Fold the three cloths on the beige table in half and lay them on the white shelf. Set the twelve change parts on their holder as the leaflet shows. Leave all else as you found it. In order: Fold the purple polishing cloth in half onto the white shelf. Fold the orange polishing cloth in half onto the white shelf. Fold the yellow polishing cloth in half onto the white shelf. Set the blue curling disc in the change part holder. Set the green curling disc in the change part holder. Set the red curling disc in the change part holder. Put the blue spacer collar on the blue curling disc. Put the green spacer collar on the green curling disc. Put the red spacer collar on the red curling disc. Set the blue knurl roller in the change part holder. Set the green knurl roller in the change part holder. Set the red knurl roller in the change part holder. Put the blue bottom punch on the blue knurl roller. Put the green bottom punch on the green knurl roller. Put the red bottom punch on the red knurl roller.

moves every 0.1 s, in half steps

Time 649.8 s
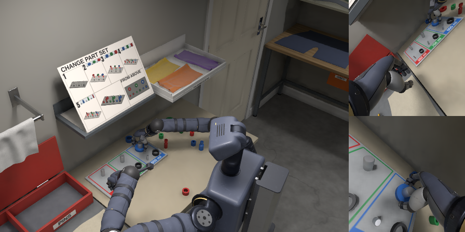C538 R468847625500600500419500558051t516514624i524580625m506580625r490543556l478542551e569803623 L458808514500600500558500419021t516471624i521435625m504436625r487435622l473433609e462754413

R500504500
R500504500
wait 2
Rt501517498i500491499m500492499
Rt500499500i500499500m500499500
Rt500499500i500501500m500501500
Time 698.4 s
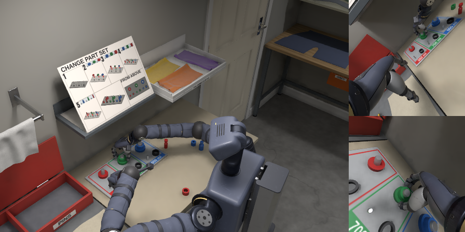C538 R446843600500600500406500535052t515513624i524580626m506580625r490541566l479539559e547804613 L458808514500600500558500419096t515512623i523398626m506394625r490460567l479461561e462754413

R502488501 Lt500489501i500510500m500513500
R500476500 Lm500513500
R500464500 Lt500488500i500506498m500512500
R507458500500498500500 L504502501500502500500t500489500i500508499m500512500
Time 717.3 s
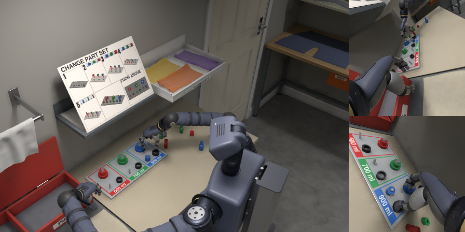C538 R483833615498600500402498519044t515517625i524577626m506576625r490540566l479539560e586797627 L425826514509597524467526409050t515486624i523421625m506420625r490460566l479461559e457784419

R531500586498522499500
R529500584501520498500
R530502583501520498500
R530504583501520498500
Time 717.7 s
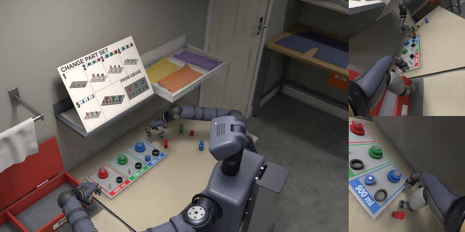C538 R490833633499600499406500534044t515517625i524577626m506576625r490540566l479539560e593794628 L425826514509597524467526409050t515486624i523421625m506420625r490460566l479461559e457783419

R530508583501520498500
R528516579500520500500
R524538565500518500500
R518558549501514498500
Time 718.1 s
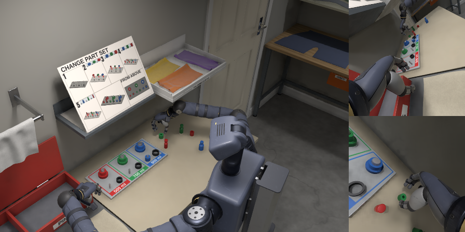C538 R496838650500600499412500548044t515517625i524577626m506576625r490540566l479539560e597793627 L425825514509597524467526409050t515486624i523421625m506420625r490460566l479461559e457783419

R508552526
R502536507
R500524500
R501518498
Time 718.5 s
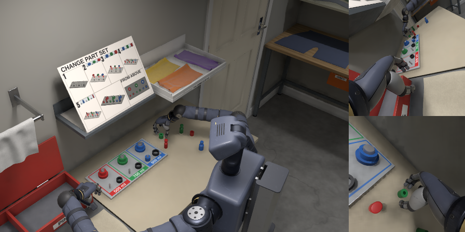C538 R497847654501600500414501550044t515517625i524577626m506576625r490540566l479539560e597796627 L425826514509597524467526409050t515486624i523421625m506420625r490460566l479461559e457783419

R500512500
R500510500
hold
hold
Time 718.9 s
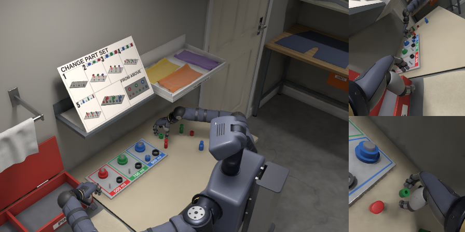C538 R497849654501600500413501550044t515517625i524577626m506576625r490540566l479539560e597797627 L425826514509597524467526409050t515486624i523421625m506420625r490460566l479461559e457783419

hold
Rt500506500i500493500m500495500
hold
Rt500506500i500493500m500495500
Rt500505500i500492500m500495500
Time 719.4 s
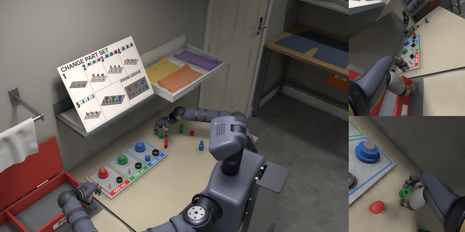C538 R497849654500600500413501550033t515523625i524570626m506571625r490540566l479539560e597797627 L425826514509597524467526409050t515486624i523421625m506420625r490460566l479461559e457783419

Rt500505500i500492500m500495500
Rt500505500i500492500m500495500
Rt500503500i500496499m500495500
Rt500501500i499498499m500495500
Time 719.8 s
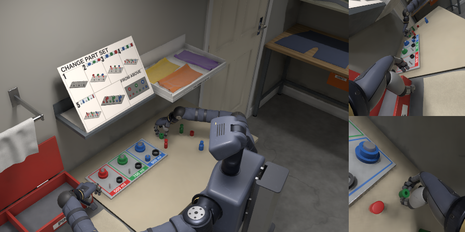C538 R497849654500600500413500550024t515526625i524563627m506565626r490540566l479539560e597797627 L425826514509597524467526409050t515486624i523421625m506420625r490460566l479461559e457783419

Rt500501499m500495500
Rt500506498i499495499m500499499
Rt501513497i499492498m500498498r500500498l500500498
Rt501515497m500497498r500500497l501500497
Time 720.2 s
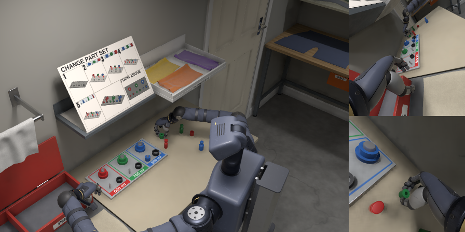C538 R497849654500600500413501550022t514526624i524562626m506563625r490540565l478539559e597797627 L425826514509597524467526409050t515486624i523421625m506420625r490460566l479461559e457783419

Rm500496498r500500497
R500494500i499492498m500495498r500500497l501501497
R500482500r500500497
R500466500t502513497r500500497l501500498
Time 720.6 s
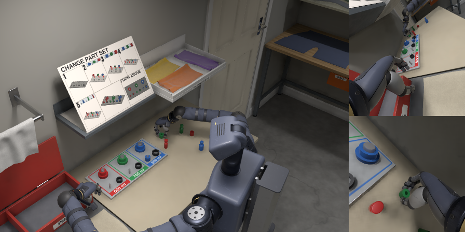C538 R497848654500600500414501550021t514527625i524563626m506563625r490540562l479539556e597796627 L425826514509597524467526409050t515486624i523421625m506420625r490460566l479461559e457783419

R500450500i498491497r500500497l500500498e504478505
R494440488t502514497l500500498
R484434471500496500500r500501498l500500498
R473448450500490500500m500494498r500501498l500501498
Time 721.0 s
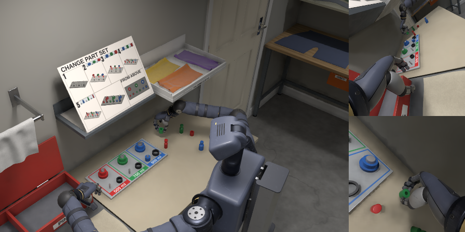C538 R495835651500600500413500549021t514527625i524562626m506563625r490540558l479540553e596792628 L425825514509597524467526409050t515486624i523421625m506420625r490460566l479461559e457783419

R463474432500486500500t502515496
R459494422500484500500r499501499
R457500420500486500500l500501499
R457500420500486500500
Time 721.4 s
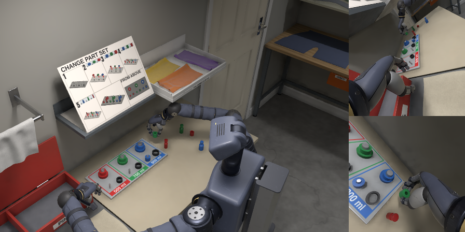C538 R487832635500600500408500540021t514527625i524562626m506563625r490541557l478541552e589795628 L425826514509597524467526409050t515486624i523421625m506420625r490460566l479461559e457783419

R458500419500486500500t502516496i498490497r500502499
R459500422500488500500e454510495
R459500422497488500500e450508493
R459498422499488502500e450512490
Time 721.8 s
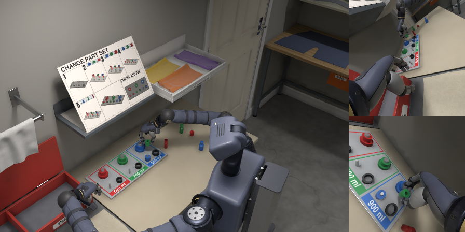C538 R477832617500600500405500530021t514527625i524562626m506563625r490543556l478541551e579797626 L425825514509597524467526409050t515486624i523421625m506420625r490460566l479461559e457784419

R458500419500488500500e447512488
R457500420500488500500
R459500422500488500500
R459500422500488500500
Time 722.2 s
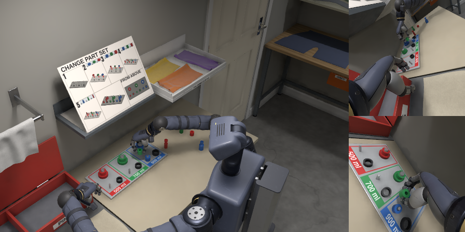C538 R468832599500600500402500521021t514527625i524562626m506563625r490543556l478541551e566800623 L425826514509597524467526409050t515486624i523421625m506420625r490460566l479461559e457783419

R457498420500486500500
R457502420500486500500
R459510422500488500500
R470518440499490502500
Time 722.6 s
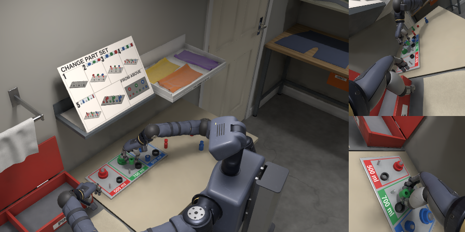C538 R459833582500600500401500511021t514527625i524562626m506563625r490543556l478541551e552803616 L425826514509597524467526409050t515486624i523421625m506420625r490460566l479461559e457783419

R488522473
R500520497
R502512501 L502498501
R500506500
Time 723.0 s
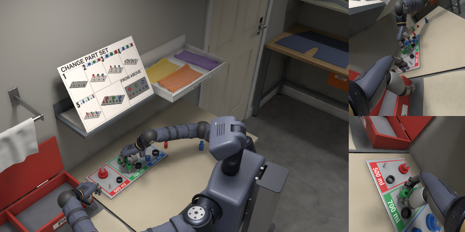C538 R457837578500600500400500509021t514527625i524562626m506563625r490543556l478541551e551805615 L425825514509597524467526409050t515486624i523421625m506420625r490460566l479461559e457783419

hold
Rt503517496
hold
hold
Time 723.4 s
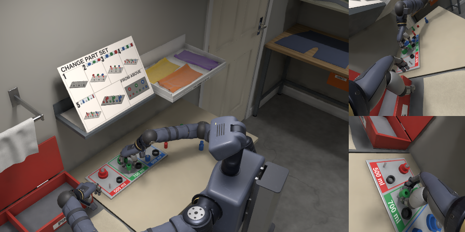C538 R457837578500600500400500509021t515527625i524563626m506563625r490543556l478541551e551805615 L425825514509597524467526409050t515486624i523421625m506420625r490460566l479461559e457783419

hold
R503500500498500499500
R504500501
R503502502498500499500
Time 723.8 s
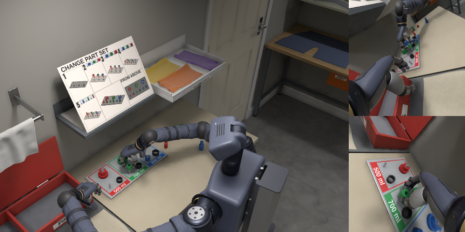C538 R457837578500600499400500509021t515527625i524563626m506563625r490543556l478541551e551805615 L425825514509597524467526409050t515486624i523421625m506420625r490460566l479461559e457783419

R502504501
R500504500
R500506500
R501506498
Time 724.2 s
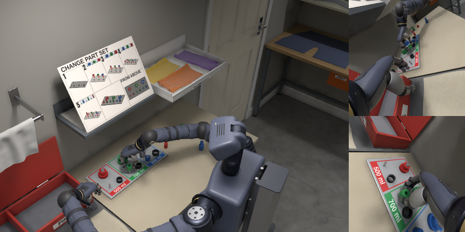C538 R458838579501600498400501509021t515527625i524563626m506563625r490543556l478541551e552806615 L425825514509597524467526409050t515486624i523421625m506420625r490460566l479461559e457783419

R501508498
R500510500
R500514500e502500501
R500516500
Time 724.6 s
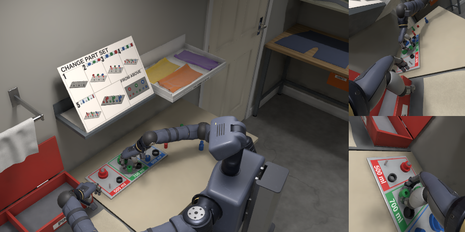C538 R458841578501600498400501509021t515527625i524563626m506563625r490543556l478541551e552806615 L425825514509597524467526409050t515486624i523421625m506420625r490460566l479461559e457784419

R500516500t501516496
R500516500
R500516500
R500514500
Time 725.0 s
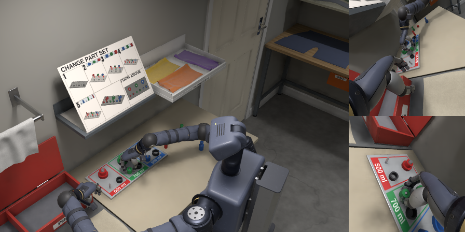C538 R458845578501600498400501509021t515527625i524563626m506563625r490543556l478541551e553808614 L425825514509597524467526409050t515486624i523421625m506420625r490460566l479461559e457784419

R500510500
R500506500
R500504500
hold
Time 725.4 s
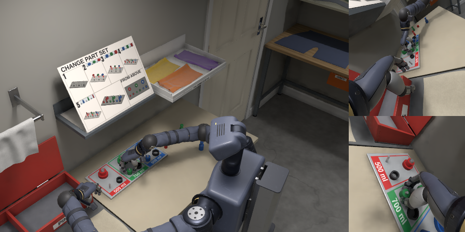C538 R457846578500600498400501509021t515527625i524563626m506563625r490543556l478541551e553808614 L425825514509597524467526409050t515486624i523421625m506420625r490460566l479461559e457783419

hold
R502500501t501508498i499495499m500497499
R502498501t501500500i500499500m500499500
Rt500498500i500501500m500501500
Rt500498500i500503500m500503500
Rt500497500i500504500m500504500
Rt500494500i499510499m500508500r500499502l500499501
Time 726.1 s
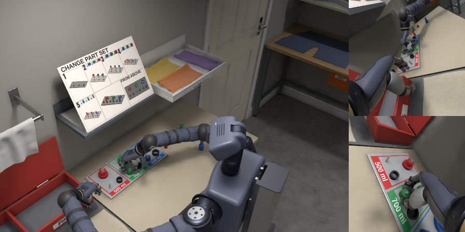C538 R458846579501600498400501509029t515524625i524567626m506567625r490543556l478541551e553808614 L425825514509597524467526409050t515486624i523421625m506420625r490460566l479461559e457784419

Rt500492499i499511499m500510500r500497503l501497503
Ri500508499r500498506l501498505
Rt500497500r500499504
Rl500500502
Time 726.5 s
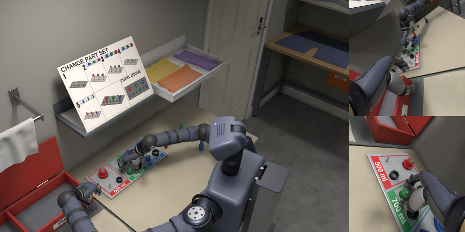C538 R458846579501600498400501509045t515517625i524577625m506576625r490540562l479539556e553808614 L425825514509597524467526409050t515486624i523421625m506420625r490460566l479461559e457784419

R500498500r500500502l500500502
R500488500t500501500
R501476498r500500502
R501464498r500500502l500500502
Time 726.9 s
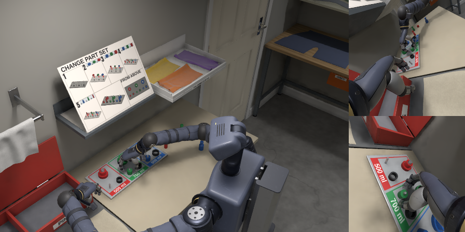C538 R458842579500600498400501509045t515517625i524577625m506576625r490540564l478539557e553807614 L425825514509597524467526409050t515486624i523421625m506420625r490460566l479461559e457784419

R503458502500502500500r500500502
R522450521500508500500r500500502
R543448542500516500500
R558468559500524500500l501500501
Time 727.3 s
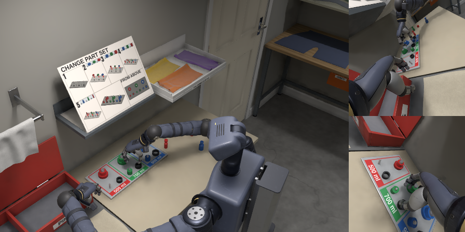C538 R464832585500600499402500518044t515517625i524577625m506576625r490540566l478539559e556803618 L425825514509597524467526409050t515486624i523421625m506420625r490460566l479461559e457784419

R565490566500528500500e564484531
R570500567500528497500
R568500566500526497500
R568502566501526498500
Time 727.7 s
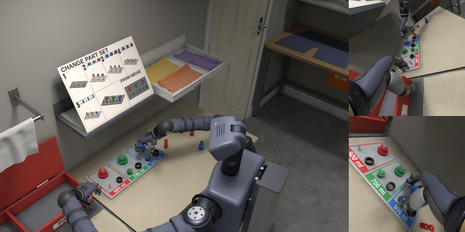C538 R479832600500600499408501538044t515517625i524577625m506576625r490540566l479539560e572800624 L425825514509597524467526409050t515486624i523421625m506420625r490460566l479461559e457784419

R568500569500526500500
R568500569500524500500
R568500566501524498500
R568500566501524498500
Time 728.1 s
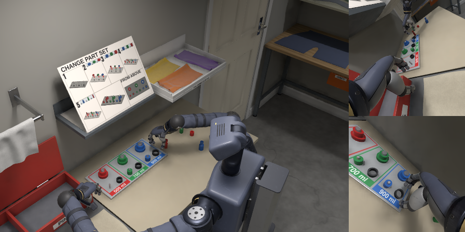C538 R494832615500600499417500555044t515517625i524577625m506576625r490540566l479539560e589797627 L425825514509597524467526409050t515486624i523421625m506420625r490460566l479461559e457784419

R568500566501524498500
R568500569500524500500
R568500569500524500500
R568500569501524498500
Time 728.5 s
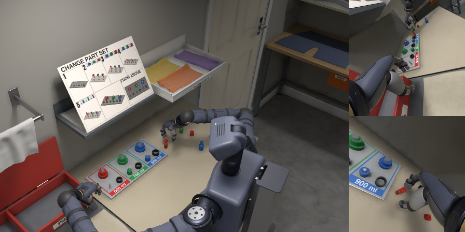C538 R509832630500600499428500570044t515517625i524577625m506576625r490540566l479539560e605790627 L425825514509597524467526409050t515486624i523421625m506420625r490460566l479461559e457784419

R568500566501524498500
R568500566500524500500
R567500568500524500500
R568500569500526500500
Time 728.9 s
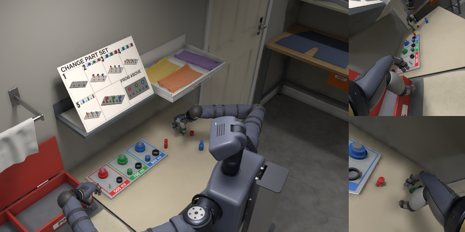C538 R524832645500600499442501582044t515517625i524577625m506576625r490540566l479539560e619781624 L425825514509597524467526409050t515486624i523421625m506420625r490460566l479461559e457784419

R570502567501526498500
R566508565501526498500
R563518562500524500500
R550546550500518500500
